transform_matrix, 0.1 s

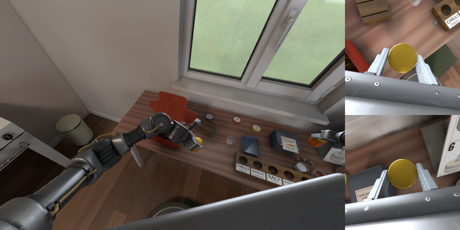R 325 -874 141, 45 -35 -82, -60 -80 0, 55. L 428 -204 145, 12 -56 -82, -98 -21 0, 55. Base. Camera 125 -16 764, 63 -12 -77, -19 -98 0
right matrix: 0.657 -0.603 0.453 0.325 -0.493 -0.798 -0.347 -0.874 0.570 0.004 -0.821 0.141; gripper: 0.055
left matrix: 0.171 -0.979 0.116 0.428 -0.799 -0.206 -0.564 -0.204 0.576 0.004 -0.817 0.145; gripper: 0.055
base: 0.000 0.000 0.000

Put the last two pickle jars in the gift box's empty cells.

right matrix: 0.664 -0.586 0.464 0.334 -0.482 -0.810 -0.334 -0.828 0.572 -0.001 -0.820 0.160; gripper: 0.049
left matrix: 0.341 -0.910 0.237 0.465 -0.743 -0.415 -0.525 -0.163 0.576 0.003 -0.817 0.158; gripper: 0.050
